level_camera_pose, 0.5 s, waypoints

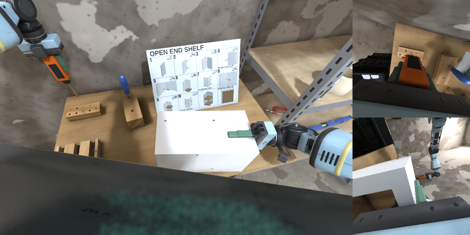R 181 466 268, -100 0 -2, 0 -100 0, 18. L -451 383 515, 0 100 -1, 97 0 23, 42. Base. Head 9 53. Camera 627, 0 80 60, 100 0 0
R545616317400500498500400500018 L387596379500600499597500523042 B500500500 E500500

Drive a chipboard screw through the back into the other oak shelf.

R545617317400499498501400499001 L390603368499600500597501523032
